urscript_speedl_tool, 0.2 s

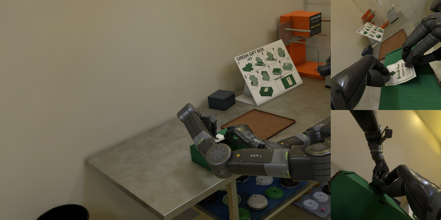R 154 803 1535, -53 44 73, -31 -90 32, 0, tips 15 43 123, 21 53 125, 4 52 125, -12 46 121, -27 50 109. L 94 818 1598, 12 98 18, -56 22 -80, 0, tips 14 -42 124, 21 -52 126, 4 -50 125, -12 -51 122, -28 -53 109. Base. Camera 914, -6 38 92, 99 14 0

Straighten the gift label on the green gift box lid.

speedl(in_tool([0.000, 0.000, 0.000, 0.00, 0.00, 0.00]), a=5) # right
rq_move(255) # right
set_thumb([0.000, 0.000, 0.000]) # right
set_index([0.000, 0.000, 0.000]) # right
set_middle([0.000, 0.000, 0.000]) # right
set_ring([0.000, 0.000, 0.000]) # right
set_little([0.000, 0.000, 0.000]) # right
speedl(in_tool([0.040, 0.013, 0.001, 0.00, 0.00, 0.00]), a=5) # left
rq_move(255) # left
set_thumb([0.004, -0.074, -0.033]) # left
set_index([-0.001, 0.030, -0.018]) # left
set_middle([0.004, 0.015, -0.016]) # left
set_ring([0.000, 0.000, 0.000]) # left
set_little([0.000, 0.000, 0.000]) # left
set_base([0.000, 0.000, 0.00])
